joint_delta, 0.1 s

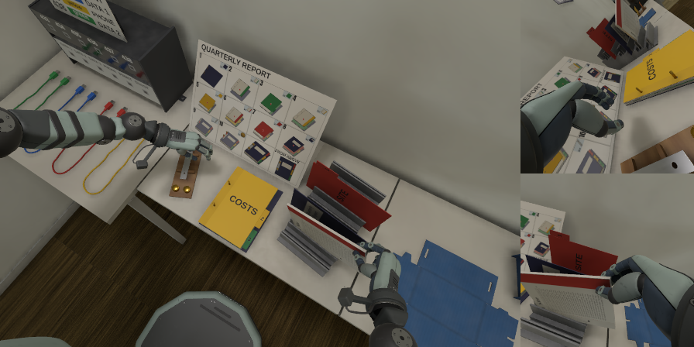R joints 107 71 26 116 -18 23 -47, 496 -272 209, 31 54 -78, 94 -31 16, 1, tips 12 32 104, 20 46 105, 4 45 105, -8 34 48. L joints 80 36 34 61 -30 -27 -86, 563 205 97, 14 -27 -95, -46 83 -31, 30, tips 12 -18 104, 20 -61 105, 5 -61 105, -9 -34 55. Torso joints 834. Base. Camera 306 -150 841, 36 22 -91, 48 -88 -2

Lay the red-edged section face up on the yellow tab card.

R606497503542675546537499t503517493i498491496m500491495r500501499 L500500500500500500500501t500500500i500500500m500500500r500500500 B500500500
